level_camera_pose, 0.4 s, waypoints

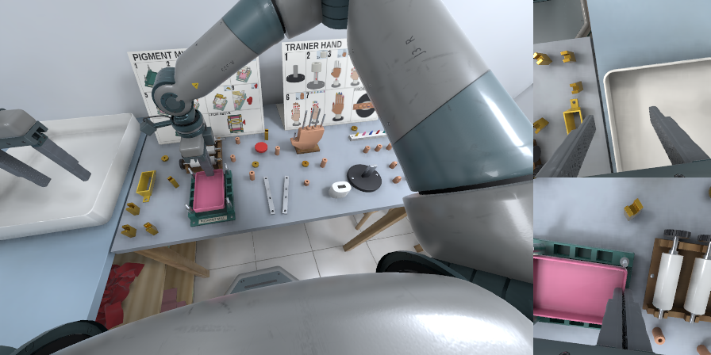R -180 450 341, 1 100 0, -16 0 99, 2. L -491 353 247, 0 100 0, -98 0 -19, 80. Camera 500, 0 82 57, 100 0 0
R455613335501600500484500599002 L377588312500600500402500481080

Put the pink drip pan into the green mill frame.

R455616335501600500484500599000
